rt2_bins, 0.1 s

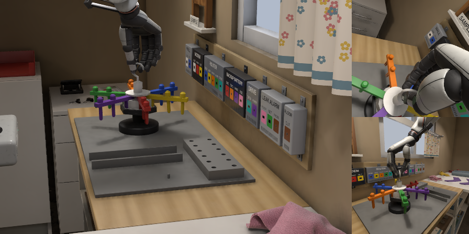R 561 39 218, -1 0 -100, 58 82 -1, 0, tips 21 57 175, 30 77 177, 5 76 177, -18 75 173, -40 77 155. Base. Camera 243 -1760 583, 23 93 -28, 97 -24 0

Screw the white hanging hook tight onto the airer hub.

0 128 128 128 127 128 106 255 128 127 128 128 128 128 128 128 129 128 128 128 128 128 128 128 128 128
